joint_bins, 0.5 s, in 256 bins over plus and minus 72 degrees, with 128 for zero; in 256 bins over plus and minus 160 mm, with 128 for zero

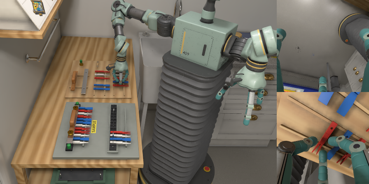R joints 77 101 -122 141 -146 72 -13, 169 -421 858, 0 0 -100, -76 -65 0, 25, tips 0 -21 147, 17 10 147, -17 11 146. L joints 131 46 -114 74 -112 130 -111, 510 366 1260, 0 0 -100, 0 -100 0, 142, tips 0 82 147, 71 -41 147, -71 -41 147. Torso joints 424. Base. Camera 1352 494 1818, -69 -45 -57, -59 81 7

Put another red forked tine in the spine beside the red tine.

128 128 128 128 128 127 128 44 128 128 128 128 128 128 128 128 128 128 128 128 128 128 128 128 255 128 128 128 128 128 128 128 128 128 128 128 128 128
